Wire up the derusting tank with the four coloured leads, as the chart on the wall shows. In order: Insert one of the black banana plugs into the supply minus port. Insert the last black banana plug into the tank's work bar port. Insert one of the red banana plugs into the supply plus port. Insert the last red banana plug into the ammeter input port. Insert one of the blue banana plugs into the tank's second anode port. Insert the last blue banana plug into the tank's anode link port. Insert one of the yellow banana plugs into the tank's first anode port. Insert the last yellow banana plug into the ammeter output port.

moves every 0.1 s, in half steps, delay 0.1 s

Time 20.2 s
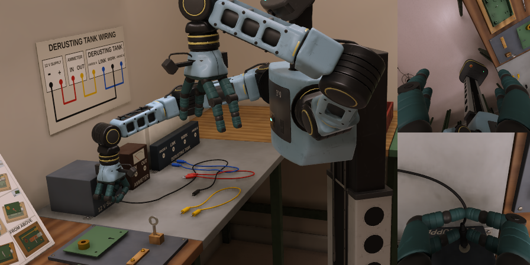C515 R424656628499600500454500411000t519496608i519507608m481510608r481488609e486590673 L500563504500600500446500584112t519566631i519434631m481434631r481566631e564543485

R490496506t500517482i500476469
R486496509i500476470m500477473
R485498510t500516484m500478475
R483498511
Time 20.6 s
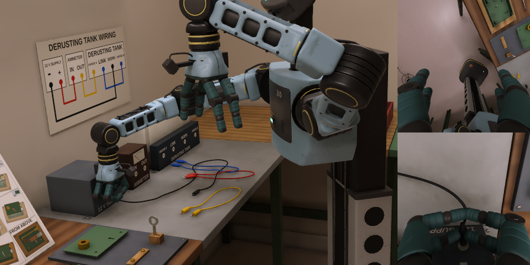C515 R424656628499600500454500411000t519497606i519506607m481508606r481488609e485590672 L500563504500600500446500584112t519566631i519434631m481434631r481566631e564543485

R482500513m500478474
Rr500525470
Rm500477472r500525471
hold
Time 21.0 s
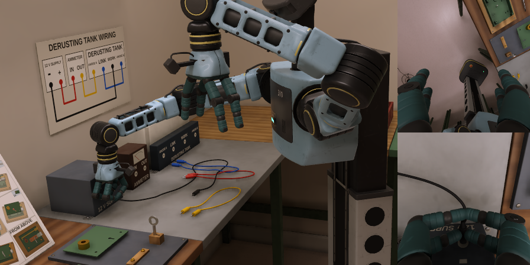C515 R423655628499600500454500411000t519498606i519506607m481508607r481490607e485590671 L501563504500600500446500584112t519566631i519434631m481434631r481566631e564543485

hold
hold
hold
hold
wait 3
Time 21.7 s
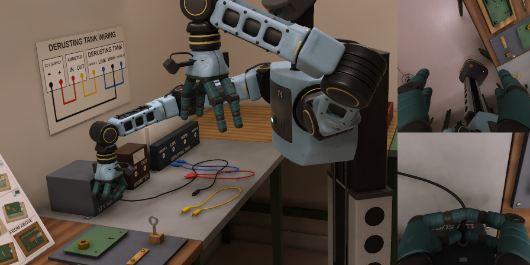C515 R423655628499600500454500411000t519498606i519506607m481508607r481489607e485589671 L500563504500600500446500584112t519566631i519434631m481434631r481566631e564543485

hold
hold
hold
R497504505
R504504502
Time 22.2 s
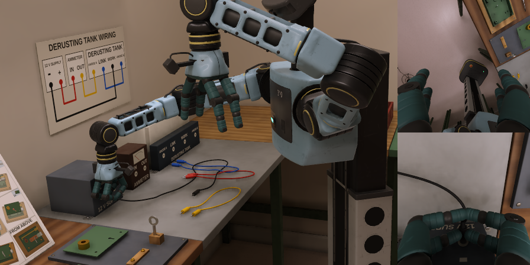C515 R423655628499600500454500411000t519498606i519506607m481508607r481489607e485589671 L500563504500600500446500584112t519566631i519434631m481434631r481566631e564543485

hold
hold
R504504502
hold
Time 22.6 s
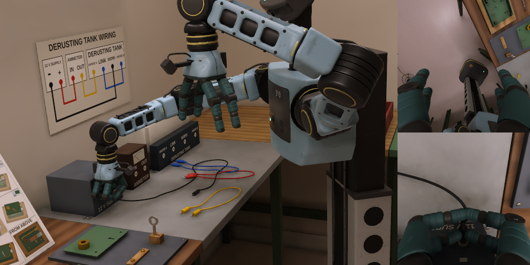C515 R423655628499600500454500411000t519498606i519507608m481508607r481490607e485589673 L499563504500600500446500584112t519566631i519434631m481434631r481566631e564543485

Rt500516483
hold
R504504502
hold
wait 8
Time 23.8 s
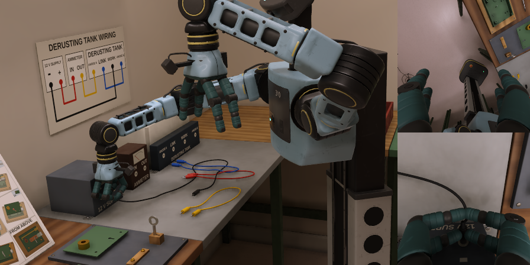C515 R423655628499600500455500411000t519497607i519507608m481508607r481490607e485589673 L500563504500600500446500584112t519566631i519434631m481434631r481566631e564544485

hold
Ri500476470m500477472r500524472
Rt500509489i500482480m500483481r500519481
R504504502t500494498i500499494m500499495r500503495
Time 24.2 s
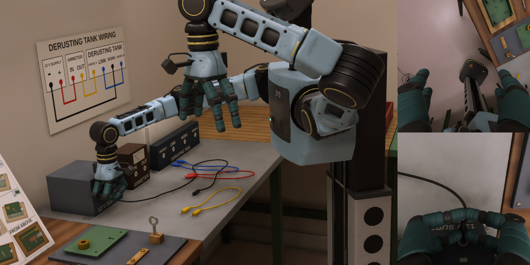C515 R423655628499600500455500411000t519497607i519507608m481508607r481490607e485589673 L500563504500600500446500584112t519566631i519434631m481434631r481566631e564544485

Rt500482502i500514501m500512502r500490502
R501502502t500482502i500517502m500515502r500487502
Ri500517504m500515504r500486504
Rt500495501i500508502m500508502r500492502
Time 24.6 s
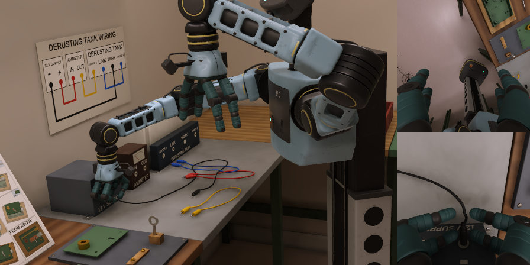C515 R423656628499600500454500411023t519479609i519518608m481519608r481481608e485590672 L500563504500600500446500584112t519566631i519434631m481434631r481566631e564544485

Ri500502500m500502500r500498500
Rm500499500r500501500
Ri500499500
hold
hold
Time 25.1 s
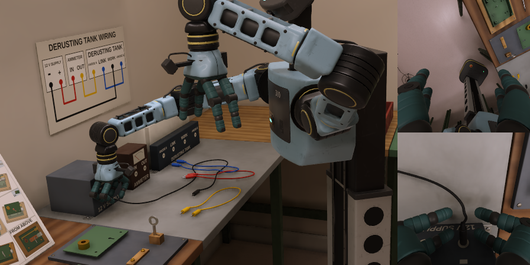C515 R423656628499600500454500411029t519477609i519523609m481523609r481477609e485589672 L500563504500600500446500584112t519566631i519434631m481434631r481566631e564544485

R504496502e499492498
R508480501
R516462497
R525442495
R537430497499496498500
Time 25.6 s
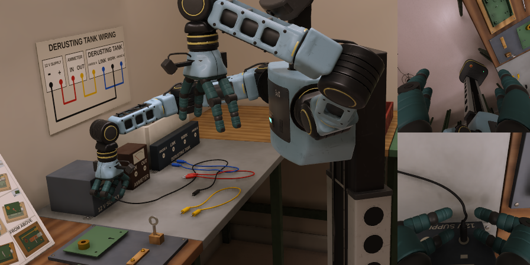C515 R424653628499600500454500411029t519477609i519522609m481523609r481477609e485587674 L500563504500600500446500584112t519566631i519434631m481434631r481566631e564543484

R562436511499472498500
R587452529499446498500
R610478543500426500500e540484603
R622498554502416499500
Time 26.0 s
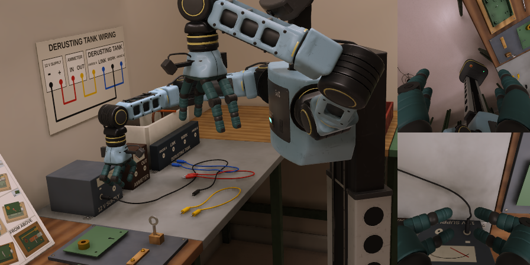C515 R435641630499600500473499404029t519477609i519522609m481523609r481477609e490583689 L500563504500600500446500584112t519566631i519434631m481434631r481566631e564543484

R627512557500410497500
R628516559500408497500
R628516559500408497500
R628514559502410496500
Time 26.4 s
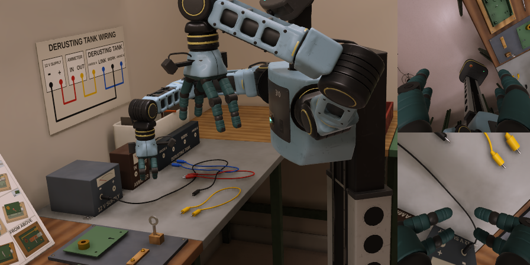C515 R457643640498600499526500404029t519477609i519522609m481523609r481477609e501582707 L500563504500600500446500584112t519566631i519434631m481434631r481566631e564543484

R628514559502410496500
R624514557502410496500
R611514550500420497500
R590512539500436497500
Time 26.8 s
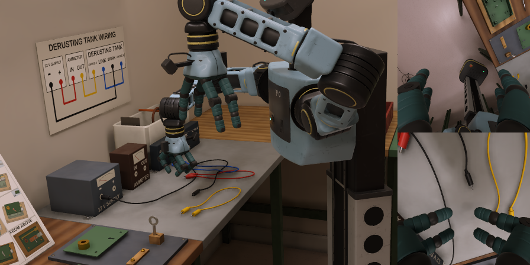C515 R476645649499600499568500427029t519477609i519522609m481523609r481477609e512582717 L500563504500600500446500584112t519566631i519434631m481434631r481566631e564543484

R558506525500460497500
hold
hold
hold
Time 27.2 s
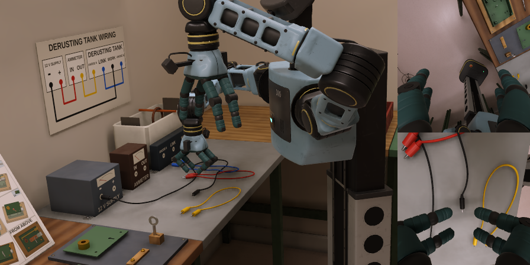C515 R488646655500600499587500450029t519477609i519522609m481523609r481477609e522581723 L500563504500600500446500584112t519566631i519434631m481434631r481566631e564543485

hold
R505516506
R506534513500502500500
R510554521501504502500
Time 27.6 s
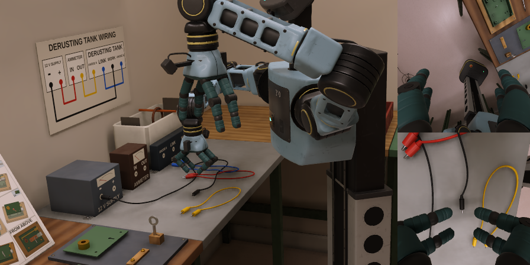C515 R488647655500600499587499450029t519477609i519522609m481523609r481477609e522581723 L500563504500600500446500584112t519566631i519434631m481434631r481566631e564543485

R511564525501506502500
R511564522501506502500
R510558518
R506548510
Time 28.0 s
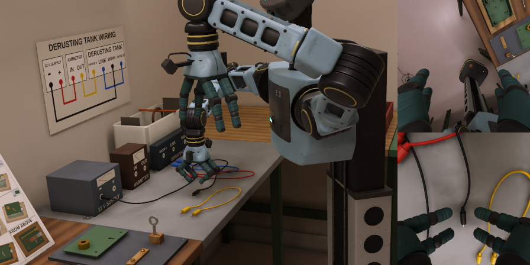C515 R490658659500600500585500447029t519477609i519522609m481523609r481477609e524583724 L500563504500600500446500584112t519566631i519434631m481434631r481566631e564543485

R504538505
R501528502
R501522502
hold
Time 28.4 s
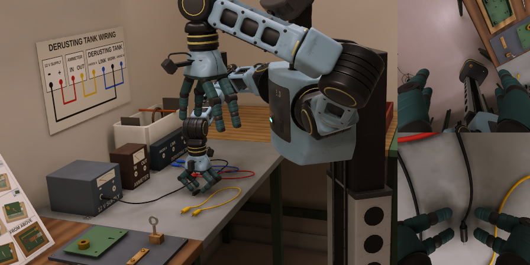C515 R490666660500600500585500447029t519477609i519522609m481523609r481477609e524586724 L500563504500600500446500584112t519566631i519434631m481434631r481566631e564543485

hold
Rt500501500
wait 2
Rt500505500i500495500m500495500r500505500
hold
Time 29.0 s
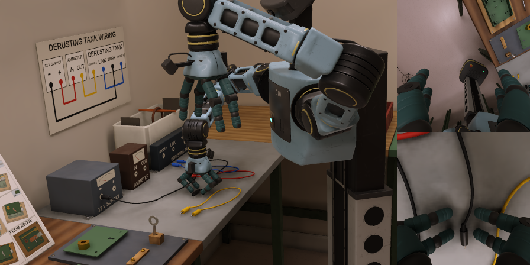C515 R490666660500600500585500447028t519478609i519522609m481522609r481478609e524586724 L500563504500600500446500584112t519566631i519434631m481434631r481566631e564543485

Rt500505500r500505500
Rt500504501i500496501m500496501r500504501
Rt500504501i500496501m500496501r500504501
Rt500504501i500496501m500496501r500504501
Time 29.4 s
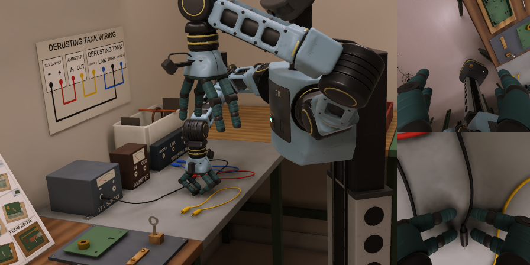C515 R490667660500600500585500447016t519484609i519516608m481517608r481484609e524586724 L500563504500600500446500584112t519566631i519434631m481434631r481566631e564543485

Rt500505500i500495500m500495500r500505500
Rt500505500i500495500m500495500r500505500
Rt500505500i500495500m500500501r500499500
Rt500505500i500495500r500499500
